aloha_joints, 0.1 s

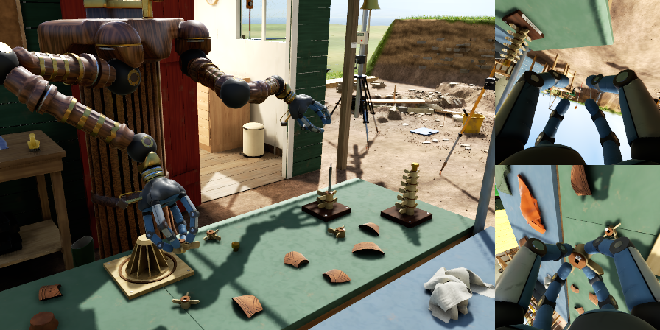R joints 98 104 -125 137 -155 50 143, 499 -572 198, 56 -27 -78, -15 90 -42, 31, tips 0 -25 178, 30 0 178, 0 26 177, -29 0 177. L joints -46 83 103 140 -26 -77 -108, 623 438 303, 72 27 -64, -69 20 -69, 48, tips 0 34 179, 34 0 179, 0 -34 179, -34 0 179. Torso joints 398. Base. Camera 1078 -1436 769, -38 87 -33, 92 40 0
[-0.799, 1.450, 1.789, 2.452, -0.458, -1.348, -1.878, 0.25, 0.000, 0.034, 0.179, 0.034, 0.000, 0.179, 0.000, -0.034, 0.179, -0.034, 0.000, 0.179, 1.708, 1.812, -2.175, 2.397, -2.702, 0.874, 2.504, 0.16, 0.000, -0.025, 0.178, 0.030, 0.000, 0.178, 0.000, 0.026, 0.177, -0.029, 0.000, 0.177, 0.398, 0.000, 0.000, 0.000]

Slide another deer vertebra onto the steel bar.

[-0.799, 1.449, 1.789, 2.453, -0.457, -1.349, -1.879, 0.25, 0.000, 0.034, 0.179, 0.034, 0.000, 0.179, 0.000, -0.034, 0.179, -0.033, 0.000, 0.179, 1.665, 1.808, -2.145, 2.424, -2.697, 0.844, 2.444, 0.08, 0.000, -0.017, 0.174, 0.018, -0.003, 0.173, 0.001, 0.018, 0.173, -0.020, -0.003, 0.174, 0.398, 0.000, 0.000, 0.000]
